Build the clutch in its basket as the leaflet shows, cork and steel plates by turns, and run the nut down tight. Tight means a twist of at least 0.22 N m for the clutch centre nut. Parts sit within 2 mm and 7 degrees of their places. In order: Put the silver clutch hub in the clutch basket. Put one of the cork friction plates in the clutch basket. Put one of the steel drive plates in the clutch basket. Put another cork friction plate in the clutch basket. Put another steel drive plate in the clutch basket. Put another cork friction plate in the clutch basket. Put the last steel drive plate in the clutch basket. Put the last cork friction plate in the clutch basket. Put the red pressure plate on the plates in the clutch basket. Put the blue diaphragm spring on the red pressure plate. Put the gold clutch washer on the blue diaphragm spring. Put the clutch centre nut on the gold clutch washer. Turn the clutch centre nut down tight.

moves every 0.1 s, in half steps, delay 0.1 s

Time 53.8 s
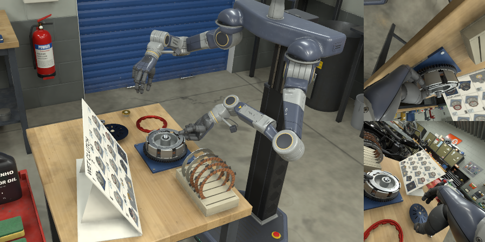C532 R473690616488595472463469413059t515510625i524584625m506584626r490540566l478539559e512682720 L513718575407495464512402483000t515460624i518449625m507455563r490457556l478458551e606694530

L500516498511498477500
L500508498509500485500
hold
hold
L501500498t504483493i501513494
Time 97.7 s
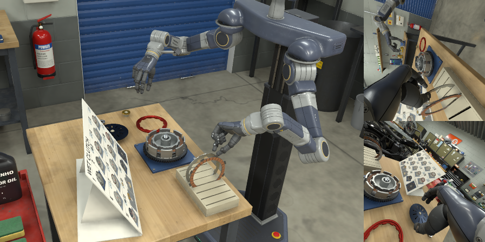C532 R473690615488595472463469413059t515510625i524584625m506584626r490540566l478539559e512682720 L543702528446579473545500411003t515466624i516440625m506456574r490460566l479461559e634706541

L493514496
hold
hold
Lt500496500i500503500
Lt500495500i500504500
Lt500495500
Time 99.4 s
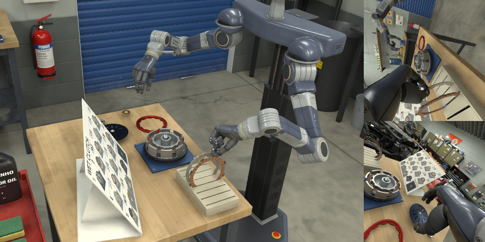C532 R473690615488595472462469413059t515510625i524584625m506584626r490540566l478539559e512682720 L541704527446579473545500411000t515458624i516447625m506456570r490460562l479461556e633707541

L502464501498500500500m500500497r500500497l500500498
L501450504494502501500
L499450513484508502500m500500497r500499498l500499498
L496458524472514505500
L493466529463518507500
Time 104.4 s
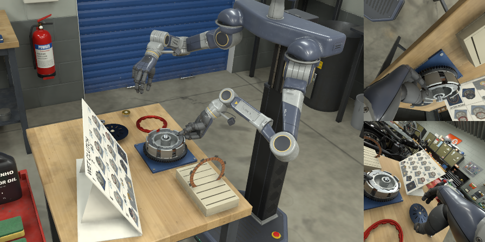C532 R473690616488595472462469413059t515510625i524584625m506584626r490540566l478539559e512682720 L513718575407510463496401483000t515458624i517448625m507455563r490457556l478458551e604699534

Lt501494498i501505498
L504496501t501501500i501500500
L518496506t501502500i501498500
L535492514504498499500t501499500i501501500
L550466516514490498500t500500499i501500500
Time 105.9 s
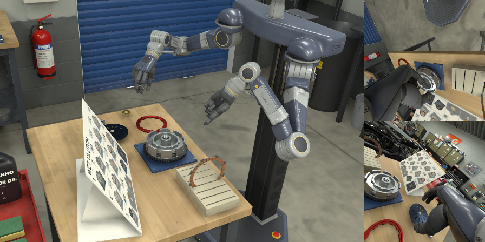C532 R473690616488595472462469413059t515510625i524584625m506584626r490540566l478539559e512682720 L537690555435557449506437422005t515467624i516439625m507456573r490460565l479461557e611694528

L523482422547468490500e555476482
L520492418547468490500l500499501e537498499
L518502417547468490500e528504505
L516506417547468490500e534490497
L517506419545470491500i500501500e527484493
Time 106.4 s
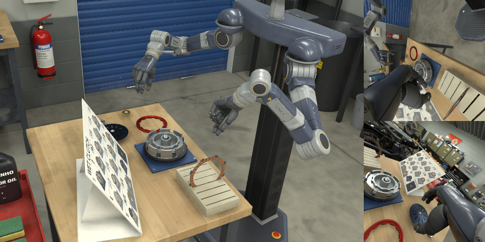C532 R473690615488595472463469413059t515510625i524584625m506584626r490540566l478539559e512682720 L543687534455582465528475407005t516467624i515439625m507457574r490460566l479461559e624688524

L510516433535476493500t500496499i501505498m500500499r500500499e512496499
L503526454523484494500t499499500i500501500m499500501r499500500
L496528476512492497500t500497499i500503499m499500500r500500499
L494522491t501494498i501506498m500500498r500500498l500500498
L496512499t501488496i502513495m500500497r500500497
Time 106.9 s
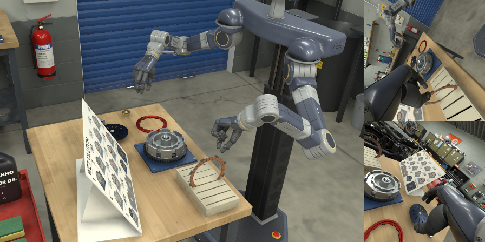C532 R473690615488595472463469413059t515510625i524584625m506584626r490540566l478539559e512682720 L545692519466592483545500411002t515465624i516441625m506457574r490460566l479461559e628688524

Lt501490497i502510497m500500497r500500497l501500497
Lm500500497r500500497
Li501504499m500500497r500500497l501499498
L500500502t499508503i498492503m500501503r500499503l500500503
L498512500
L493526498l500500503
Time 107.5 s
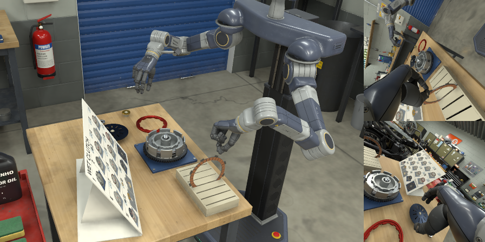C532 R473690615488595472463469413059t515510625i524584625m506584626r490540566l478539559e512682720 L544694519466592483545500411000t516460622i517447623m506457570r490460562l479460556e628689525

L491530496m500499502r500500502l500500501
L491528496
L495516497
hold
hold
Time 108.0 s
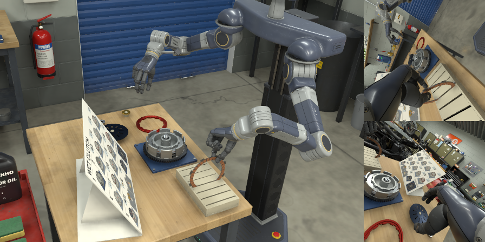C532 R473690615488595472462469413059t515510625i524584625m506584626r490540566l478539559e512682720 L541701518466592483545500411004t515467625i516440626m506457574r490459566l479461559e627692526

Lt500494500i501505500
Lt500493500i501506500
Li501507500
Lt500494499i500506499
Lt501495498i501506498
Lt501487495i502513494m500500497r500500497l500500498
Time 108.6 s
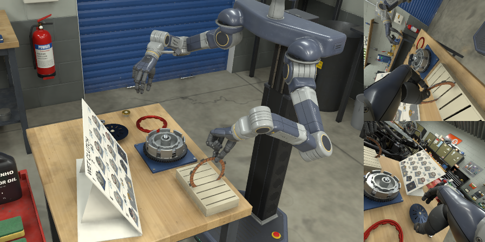C532 R473690615488595472463469413059t515510625i524584625m506584626r490540566l478539559e512682720 L542701518466592483545500411000t515461625i516446626m506457574r490459566l479461559e627692526

Lt502479491i504520490
Lt502479491i504521490m500500497r500500497l501500497
Lm500500497r500500497
L502498501m500500497r500500497l501499498
L502490501m500500497r500500497l500500498
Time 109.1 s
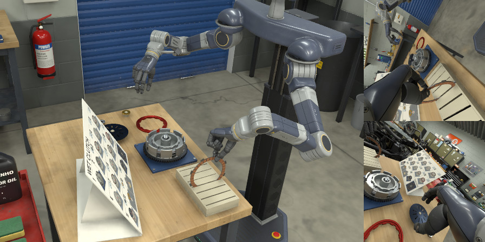C532 R473690615488595472462469413059t515510625i524584625m506584626r490540566l478539559e512682720 L542701518466592483545500411000t515459624i517447625m506456570r490460562l479461556e627692526

L502478501m500500497r500500497l500500498
L500462502
L500450502496502501500m500500497r500499497l500499498
L503446505485510504500e496464478
L506446507472516505500m500500497l500499498
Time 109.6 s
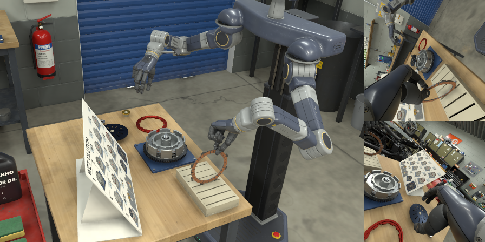C532 R473690615488595472463469413059t515510625i524584625m506584626r490540566l478539559e512682720 L541692518465592481544498410000t515459624i517447625m506456566r490459558l479460553e626688524

L506450509465522507500
L507454513459526508500m500499498r499499499l500499499
L506458515454528508500
L504462517454528508500
L498472525455528509500
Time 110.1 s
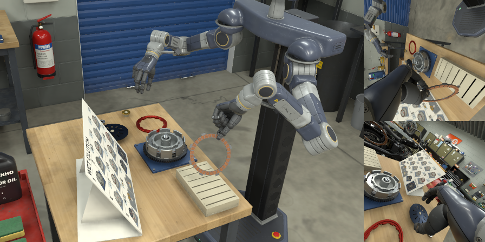C532 R473690615488595472463469413059t515510625i524584625m506584626r490540566l478539559e512682720 L542679520452577458524466409000t514459624i517447625m506455563r490458556l478458551e626679519

L492482535455528509500
L485492547454528508500e494484493
L481500554454528508500
L478506559457528509500
L475510564457528509500t504481492r500499499
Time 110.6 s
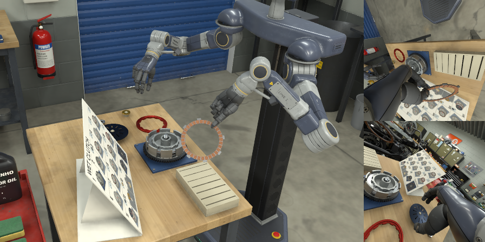C532 R473690615488595472462469413059t515510625i524584625m506584626r490540566l478539559e512682720 L538675530434552446506431428000t514459624i517447625m506455563r490458556l478458551e625675518

L471518565457528509500
L470524568459526508500
L469534572463524507500
L466546575467522507500
L460558576470518506500
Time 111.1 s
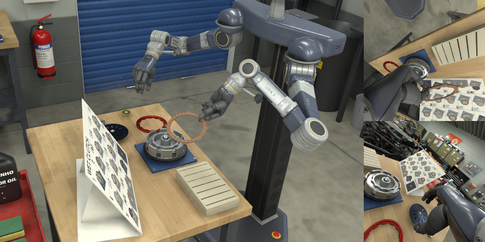C532 R473690615488595472462469413059t515510625i524584625m506584626r490540566l478539559e512682720 L528682549418525449498409459000t514459624i517447625m506455563r490457556l478458551e616674517

L456564579472516505500
L458568579474516505500
L461570574479516505500
L470570559486510503500
L480566542492504502500
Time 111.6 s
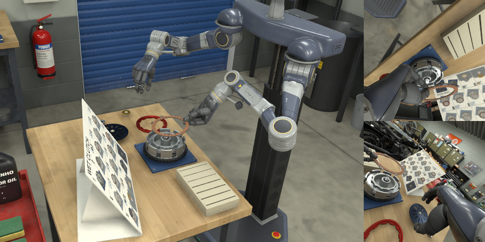C532 R473690616488595472462469413059t515510625i524584625m506584626r490540566l478539559e512682720 L516699570410510458498402482000t514459624i517447625m506455563r490457556l478458551e596678523

L490550525t505480492
L495530514
L499514504
hold
hold
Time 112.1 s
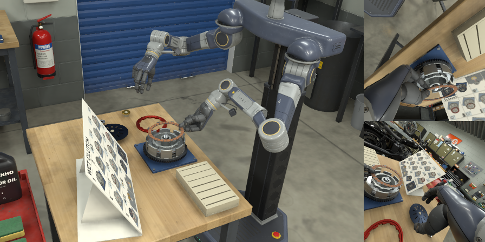C532 R473690616488595472463469413059t515510625i524584625m506584626r490540566l478539559e512682720 L513709575410508458498401484000t515459624i517447625m506455563r490457556l478458551e590683528

hold
hold
hold
L503498497
hold
hold
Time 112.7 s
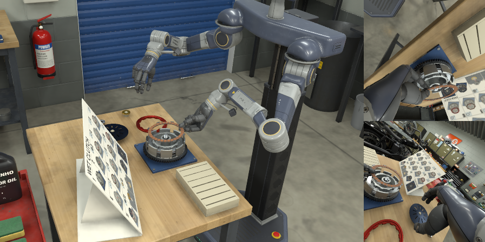C532 R473690616488595472462469413059t515510625i524584625m506584626r490540566l478539559e512682720 L513709575410509458498401484000t515459624i517447625m506455563r490457556l478458551e591683528

hold
L502510500504500499500
L500522502508502498500
L502522500506500499500
L502514500
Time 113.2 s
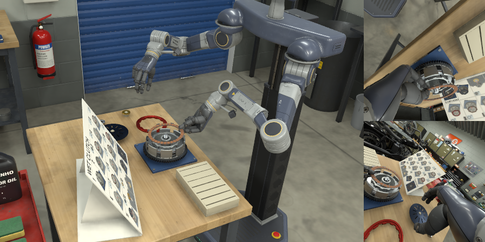C532 R473690616488595472462469413059t515510625i524584625m506584626r490540566l478539559e512682720 L513710575410510458497402482000t515459624i517447625m506455563r490457556l478458551e592684528

L502506501502500500500
hold
hold
L504506501500502498500
L506514500501502498500
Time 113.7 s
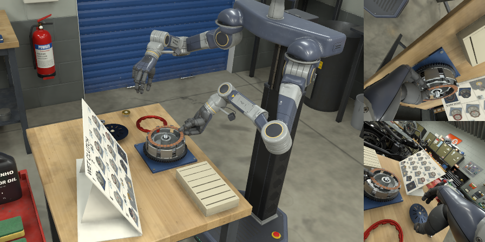C532 R473690616488595472462469413059t515510625i524584625m506584626r490540566l478539559e512682720 L513713575410512459497402479000t515459624i517447625m506455563r490457556l478458551e593685528

L504514501
L502512500499500502500
L500514500
L502514500t506480492
L502508500
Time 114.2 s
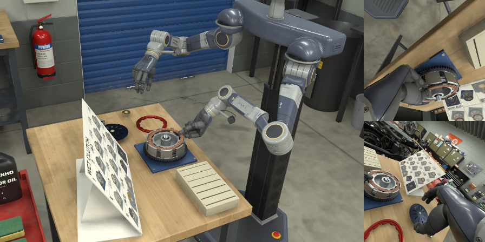C532 R473690616488595472462469413059t515510625i524584625m506584626r490540566l478539559e512682720 L513717575409512460496402480000t515459624i517447625m506455563r490457556l478458551e594686528

hold
Lt505479491i503518492
hold
hold
Rt500497500i499503501m500496498
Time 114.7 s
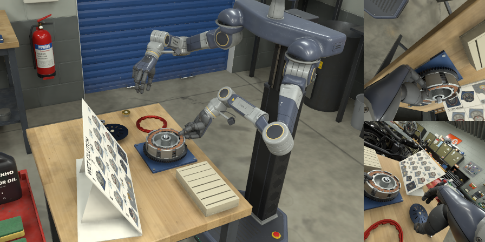C532 R473690616488595472463469413059t515510625i524584625m506584626r490540566l478539559e512682720 L513718575409512460496402480000t515460624i517448625m506455563r490457556l478458551e595686528

Rt500491500i496510501m499481489
Rt500484500i494515500m499463468
Rt500482498i494516498m500466460
Rt500487498i495511498m501481462
hold
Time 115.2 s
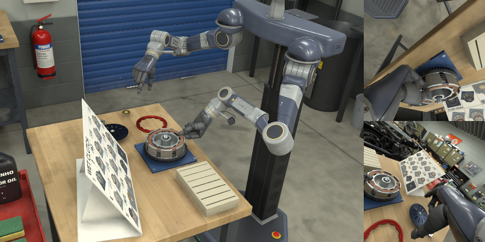C532 R473690616488595472462469413067t515492624i518602625m505546590r490540566l478539559e512682720 L513718575409512460496402480000t515460624i517448625m506455563r490457556l478458551e595686528

hold
Rm500500497
R502500501i499500500 Lt504484494i502514494
R505506505502500500500t500502501 Lt502494498i501505498
R508514508504498499500t500504501i500496501 L502500501t500501500i500499500
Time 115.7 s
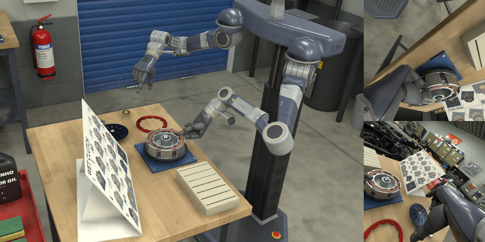C532 R473690616488595472462469413070t515488623i515603625m506544574r490540566l478539559e512682720 L513718575409512460496402480000t515461624i517448625m506455563r490457556l478458551e595686528

R512526515506498499500t500504501i500495501 L514500507t500502500i500498500
R518538522507496496500t500509501i500492501 L528500511t500499500i500499500
R522544528511496495500t500512501i500495500 L537492509500504498500t501500500i500498500
R522548531512496497500t500511500i500492499 L544478503497510497500t500503500i499496500
R522550531512496497500i500490491e525508516 L548462488496516491500i499494500m500501505r500500503l501502502
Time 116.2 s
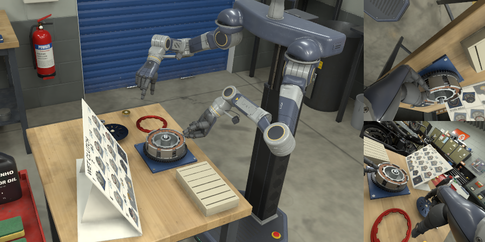C532 R477700622491597479464477410054t515500626i515594626m506544574r490540566l478539559e516685723 L519717577409513462495402480000t515462625i517446625m506455563r490457556l478458551e596687528

R522548529511496495500t500502497i500489487 L549450473494522485500m500501504r500501504l501502503
R522548528513496495500t500505493i501489484 L537450451494526483500t500502500m500501508r500502507l501502506
R522550529513496495500t501511485i501490489 L522458434494528483500r500501504l500501505
R520550530512496497500t501510484i502489495 L514464424493528481500m500499504r500499504
R520548528510496498500t501510488i501490499 L508466419493528481500m500500502r500500502l500500502
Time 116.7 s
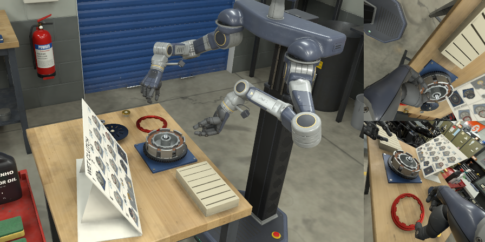C532 R483714630496599489467488406032t516513615i516576608m506544574r490540566l478539559e524688727 L528706566405525482477403489003t515466625i516440625m506457571r490459562l479461557e612669516

R516548521507496496500t501510495i501495500e520508507 L504468420494528483500i500499500m500500502r500500502l500500502
R510550514505498497500t501510498i500496500e517508504 L504470427495526487500
R506550507t500501499i501497499 L503478446496518491500m500500502r500501501
R503546503t500505498i502491496m500500498r500500498l500500498 L502486468498512492500r500501501
R502528501t500499500i500499500m500500501r499500500l501500500 L501494487l501500500
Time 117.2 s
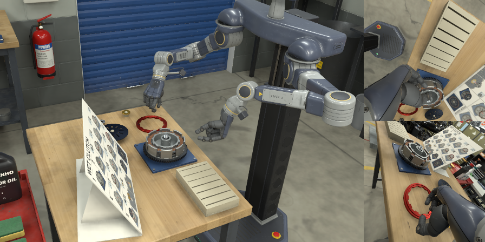C532 R485728634499600494469494405017t517523606i518567607m506544574r490540566l478539559e530692729 L529699548407537500463407500004t515467625i516440625m506457574r490459565l478461559e631646514

Rt500503500i499502501m500500501 L501498496r500500501
R502500501i499501501m500500501r500500501l500500501
Rt500508498i501493497m500500497r500500498l500500498
Rt501501500i500501500m500500499r501500500l500500501
Rm500500501l500500501
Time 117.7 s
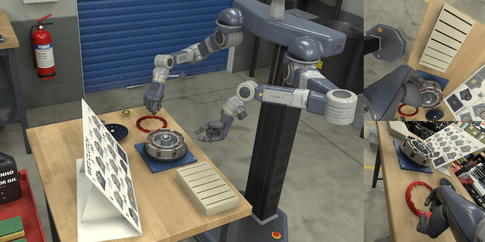C532 R486730635498600494469494405009t517529605i518562606m506544573r490540565l479539558e532693728 L529699547407538502462407500004t515467625i516439625m506457574r490459566l479461559e632645514

R500498500m500500502r500500501 L503500503
Rt500499501
hold
hold
R502512501
R500524502
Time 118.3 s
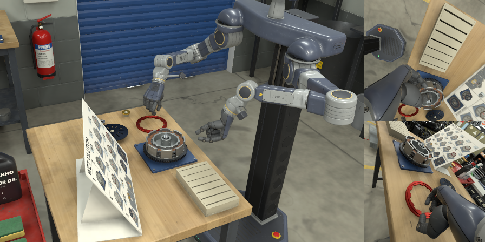C532 R485730634499600494469494405013t518527606i517567607m506544574r490540566l478539560e532693728 L529699547407538502462407501004t515467625i516439625m506457574r490459566l479461559e632645514

R500526502
R502524501
R502520501
R502518501
R500510502
